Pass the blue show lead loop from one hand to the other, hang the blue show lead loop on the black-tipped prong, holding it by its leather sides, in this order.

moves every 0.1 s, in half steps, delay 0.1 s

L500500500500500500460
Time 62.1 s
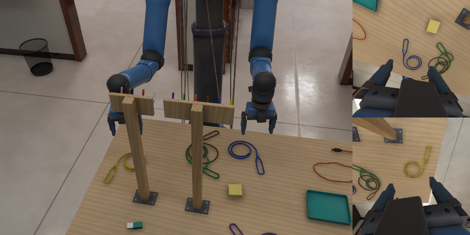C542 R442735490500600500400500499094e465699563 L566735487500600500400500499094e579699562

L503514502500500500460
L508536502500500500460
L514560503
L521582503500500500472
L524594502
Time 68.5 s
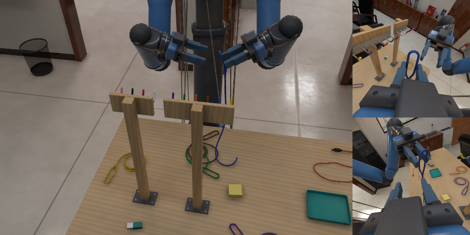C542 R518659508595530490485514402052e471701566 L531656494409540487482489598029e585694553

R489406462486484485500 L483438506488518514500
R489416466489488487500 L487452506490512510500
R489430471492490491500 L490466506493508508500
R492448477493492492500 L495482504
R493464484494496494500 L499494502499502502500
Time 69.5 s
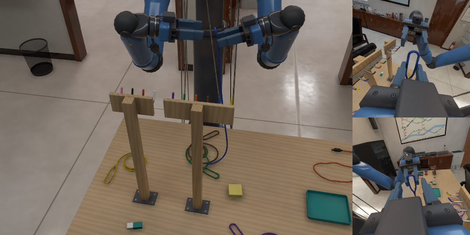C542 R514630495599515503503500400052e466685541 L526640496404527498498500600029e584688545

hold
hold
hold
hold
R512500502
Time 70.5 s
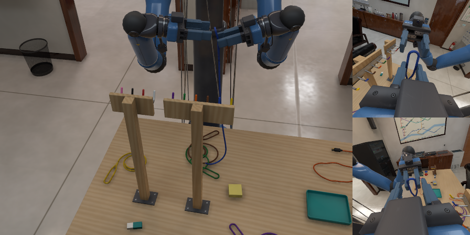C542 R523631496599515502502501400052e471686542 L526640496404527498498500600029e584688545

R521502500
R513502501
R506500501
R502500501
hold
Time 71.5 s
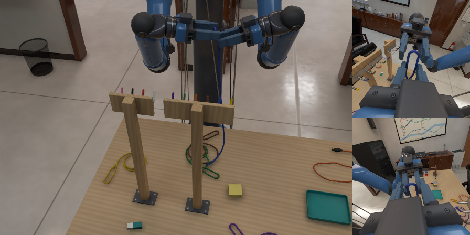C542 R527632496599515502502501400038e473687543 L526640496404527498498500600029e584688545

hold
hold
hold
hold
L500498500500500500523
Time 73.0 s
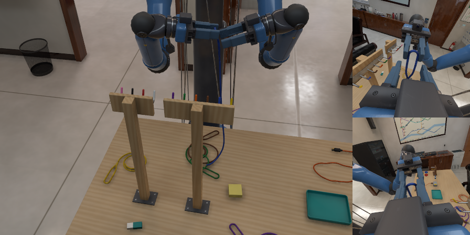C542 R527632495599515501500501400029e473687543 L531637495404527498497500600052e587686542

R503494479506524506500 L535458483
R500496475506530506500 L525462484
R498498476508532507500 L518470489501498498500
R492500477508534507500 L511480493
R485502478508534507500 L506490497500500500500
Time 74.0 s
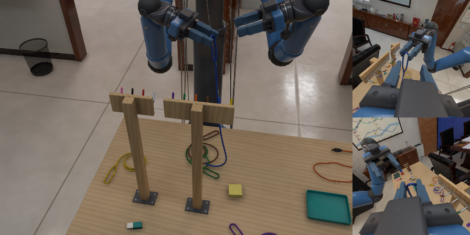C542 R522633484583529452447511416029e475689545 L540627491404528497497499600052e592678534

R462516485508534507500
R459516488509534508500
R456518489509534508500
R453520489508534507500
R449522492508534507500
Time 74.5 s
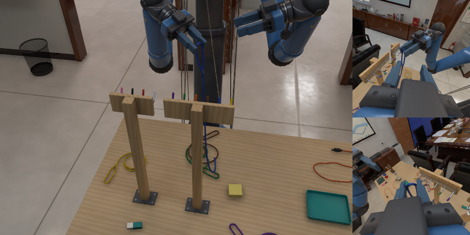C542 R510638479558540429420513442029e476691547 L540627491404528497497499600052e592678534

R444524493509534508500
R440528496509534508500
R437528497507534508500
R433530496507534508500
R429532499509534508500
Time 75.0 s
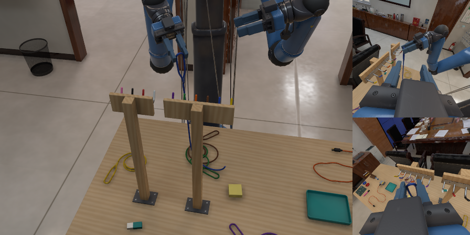C542 R495645478533548419406510468029e476693550 L540627491404528497497499600052e592678534

R427534502509534508500
R422536504508534507500
R418536506508534507500
R420536507508532507500
R427534507508528507500
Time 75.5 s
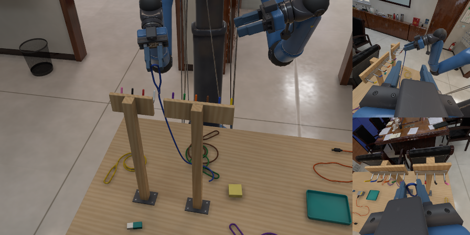C542 R472655478500556417400505504029e474697557 L540627491404528497497499600052e592678534

R436530507506524506500
R453522506504518505500
R469514506502512504500
R485508503
hold
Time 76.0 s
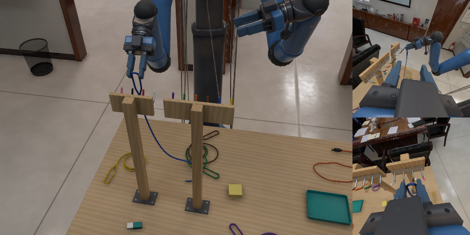C542 R458662480483560422402500521029e472699561 L539627491404528497497499600052e592678534

hold
hold
hold
hold
hold
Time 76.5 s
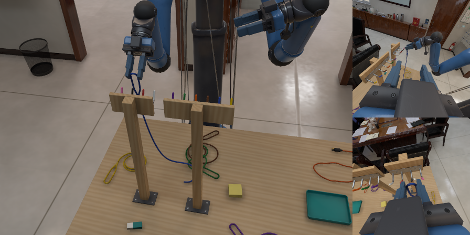C542 R458662480483560422402500521029e472699561 L540627491404528497497499600052e592678534

R499500490501500498500
R495502476504500498500
R492504466
R491508458503500499500
R490516457503500499500
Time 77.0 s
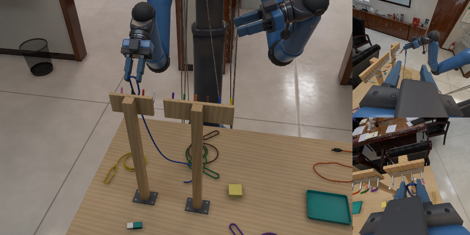C542 R457663474484561423402501521029e471697557 L540627491404528497497499600052e592678534

R491524463
R493530475
R497536489
R499536497
R500532500
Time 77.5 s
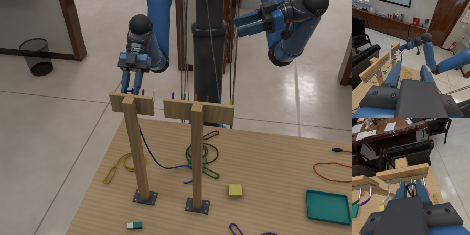C542 R455671466484562424402501521029e472698560 L540627491404528497497499600052e592678534

R500526500
R500518500
hold
R502502501
hold
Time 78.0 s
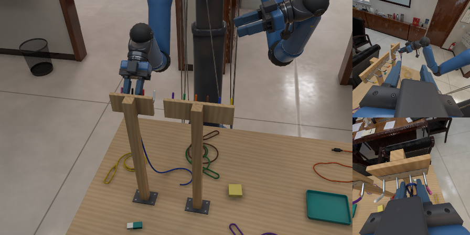C542 R455677466484562423402501521029e472700563 L540627491404528497497499600052e592678534

R499498502
hold
R500498500500500500510
R500500500500500500507
hold
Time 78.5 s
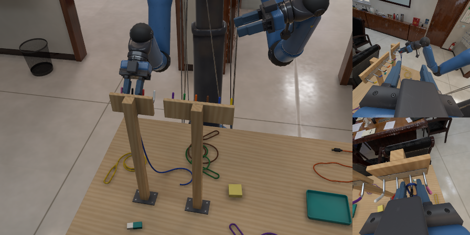C542 R455677466484562423402501521029e472700563 L540627491404528497497499600052e592678534

hold
R500500500500500500497
hold
R501498503
R501492510
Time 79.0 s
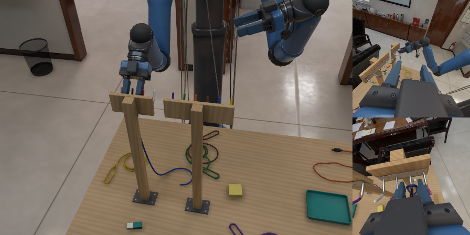C542 R455677466484562423402501521034e472700563 L540627491404528497497499600052e592678534

R505484519
R507474532
R509464544500500500518
R510462552
R512464555
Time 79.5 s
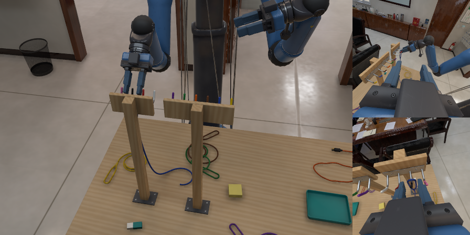C542 R457670475484562423402501521034e472700564 L540627491404528497497499600052e592678534

R512472553
R509476544
R507482536
R508486527
R505494516
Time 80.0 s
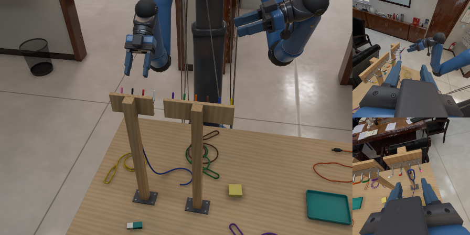C542 R459663487484562423402501521052e473700563 L540627491404528497497499600052e592678534

hold
hold
hold
R500498500
hold
hold
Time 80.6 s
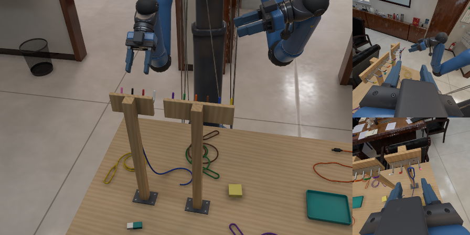C542 R460663488484562423402501521052e473700563 L540627491404528497497499600052e592678534

hold
hold
hold
hold
hold
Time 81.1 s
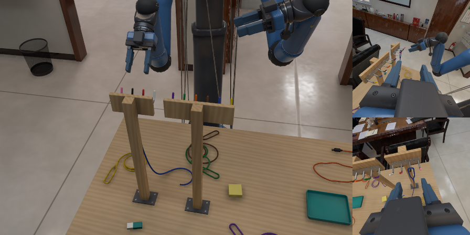C542 R460663488484562423402501521052e473700563 L540627491404528497497499600052e592678534

hold
hold
hold
hold
hold
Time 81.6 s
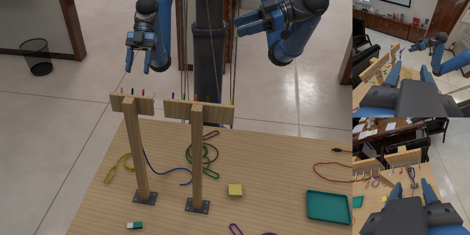C542 R460663488484562423402501521052e473700563 L540627491404528497497499600052e592678534

done
